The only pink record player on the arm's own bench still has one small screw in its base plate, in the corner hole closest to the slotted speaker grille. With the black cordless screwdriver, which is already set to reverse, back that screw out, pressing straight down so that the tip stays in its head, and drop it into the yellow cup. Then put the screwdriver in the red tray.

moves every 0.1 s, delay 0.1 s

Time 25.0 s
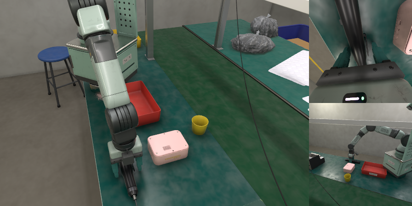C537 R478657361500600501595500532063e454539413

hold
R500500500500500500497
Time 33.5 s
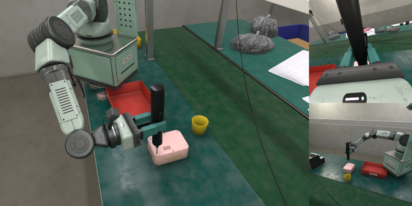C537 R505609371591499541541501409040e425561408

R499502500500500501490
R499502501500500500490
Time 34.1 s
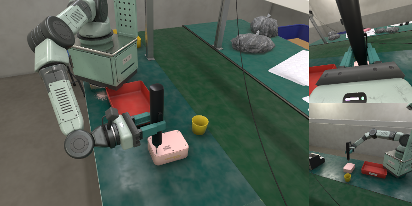C537 R505609371591499541541501409040e425561408

R499503501
hold
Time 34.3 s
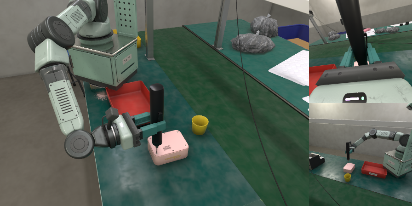C537 R505609371591499541541500409040e425562408

hold
R500502501
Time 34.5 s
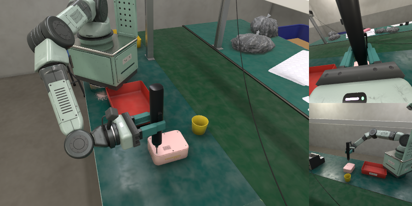C537 R505609371591499541541501409040e425561408

hold
R500503500
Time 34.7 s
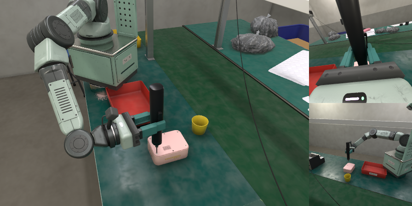C537 R505608371591499541541501409040e424561408

hold
hold
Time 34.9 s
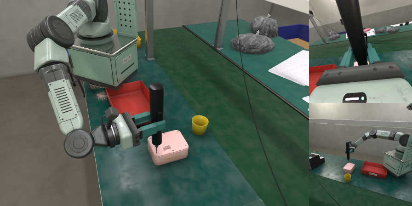C537 R505608371591499541541501409040e424561408

hold
hold
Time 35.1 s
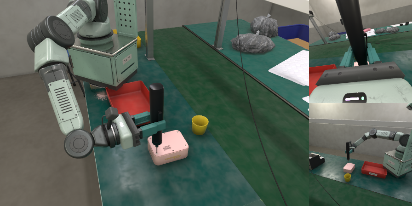C537 R505608371591499541541501409040e425561408

hold
hold
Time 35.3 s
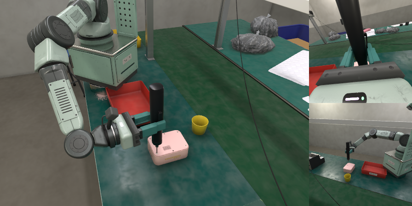C537 R505608371591499541541501409040e425561408

hold
hold
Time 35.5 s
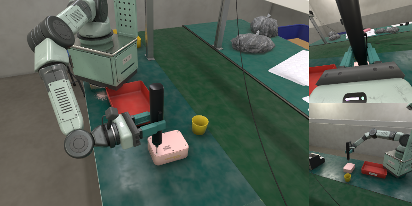C537 R505608371591499541541501409040e425561408

R500504501
hold
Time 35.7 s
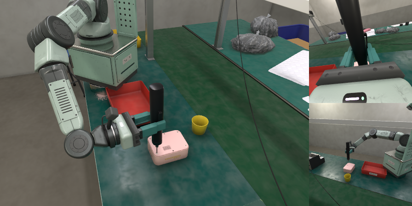C537 R505608371591499541541500409040e425561408

R500503501
hold
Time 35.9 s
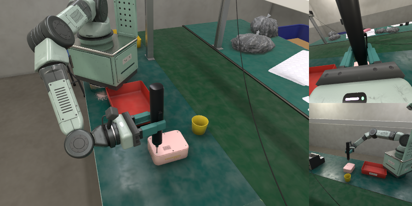C537 R505608371591499541541500409040e425561408

hold
R499502500
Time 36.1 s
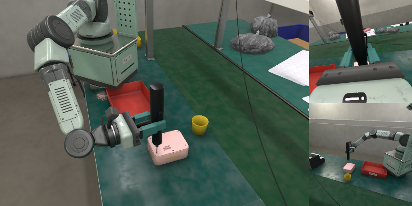C537 R505608371591499541541501409040e425561408

hold
hold
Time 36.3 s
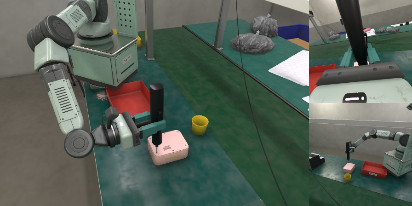C537 R505608371591499541541501409040e425561408

R500503501
hold
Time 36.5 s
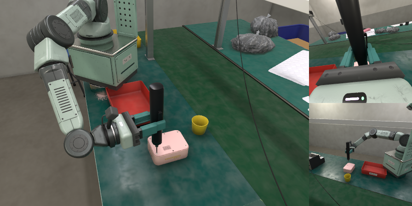C537 R505608371591499541541501409040e424561408

R500503500
R500503500
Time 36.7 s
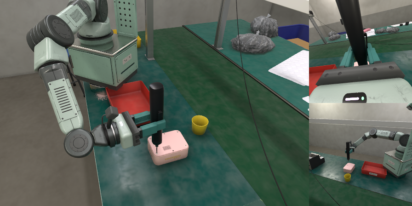C537 R505608371591499541541501409040e424561408

hold
R500503501
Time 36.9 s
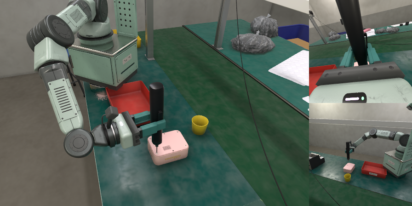C537 R505608371591499541541501409040e424561408

hold
hold
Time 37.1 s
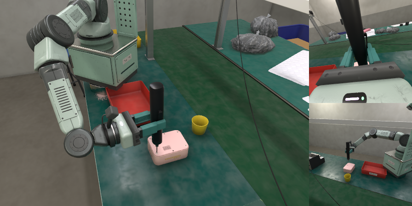C537 R505608371591499541541501409040e424561408

hold
hold
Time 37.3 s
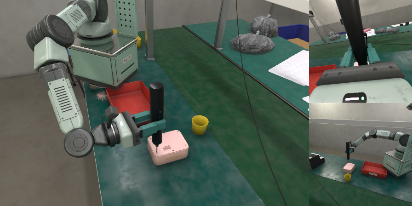C537 R505608371591499541541500409040e424560408

hold
hold
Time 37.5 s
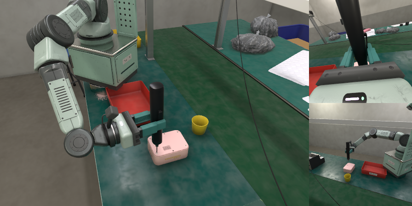C537 R505608371591499541541501409040e424560408

hold
hold
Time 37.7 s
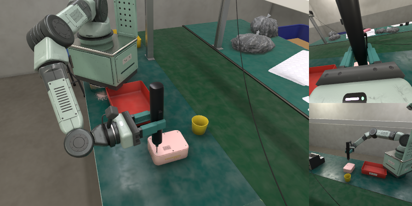C537 R505608371591499541541501409040e424560408

hold
hold
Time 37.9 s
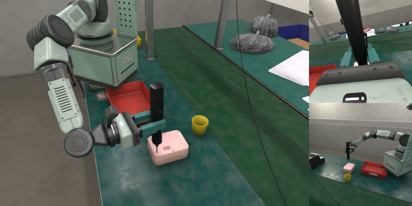C537 R505608371591499541541501409040e424560408

hold
hold
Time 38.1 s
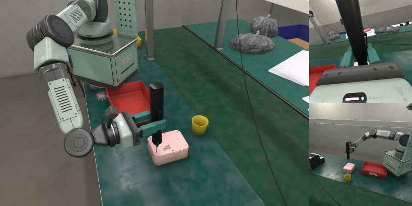C537 R505608371591499541541501409040e424560408

hold
R499503500
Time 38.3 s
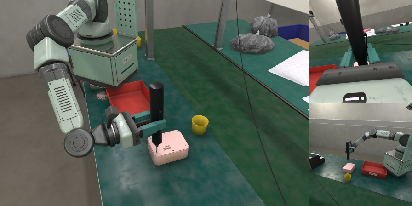C537 R505608371591499541541501409040e424560408

hold
R499502500
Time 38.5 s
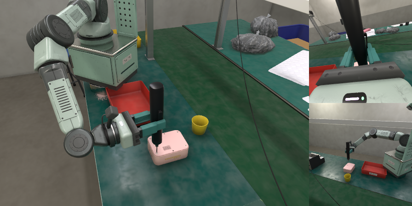C537 R505608371591499541541501409040e424560408

hold
R500503501
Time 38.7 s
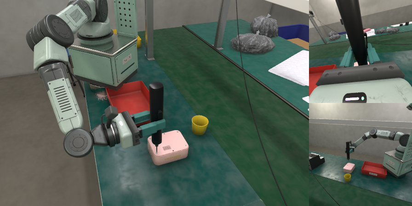C537 R505607371591499541541501409040e424560408

hold
hold
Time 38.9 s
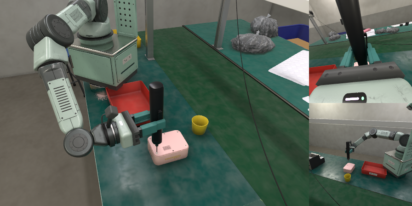C537 R505607371591499541541501409040e424560408

hold
hold
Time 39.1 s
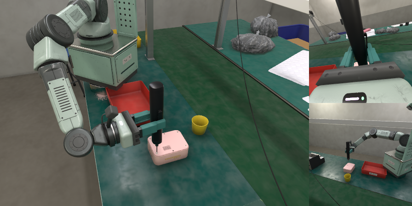C537 R505607371591499541541500409040e424560408

hold
hold
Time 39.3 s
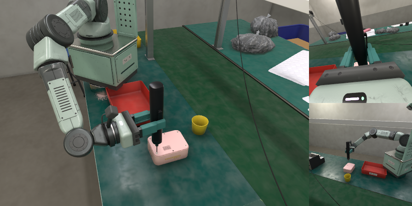C537 R505607371591499541541500409040e424560408

hold
hold
